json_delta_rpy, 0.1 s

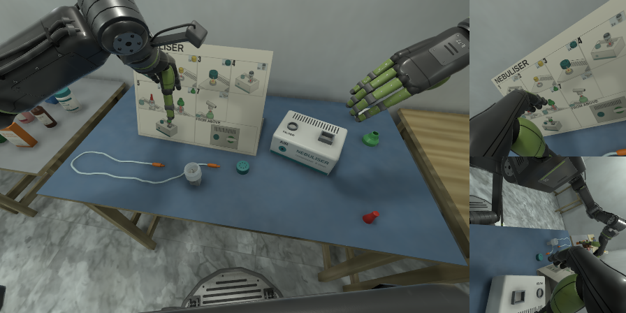R 395 -330 248, 33 12 -94, -38 93 -1, 96, tips 15 -12 123, 21 106 124, 4 106 125, -13 107 122, -28 104 102. L 512 108 209, 0 0 -100, -100 0 0, 96, tips 15 12 123, 21 -106 124, 4 -106 125, -13 -107 122, -28 -104 102. Base. Camera 97 -8 492, 62 -5 -78, -8 -100 0

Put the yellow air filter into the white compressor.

{"right": {"position": {"x": 0.0, "y": 0.5, "z": -0.1}, "rotation": {"roll": 0.0, "pitch": 0.5, "yaw": -0.9}}}
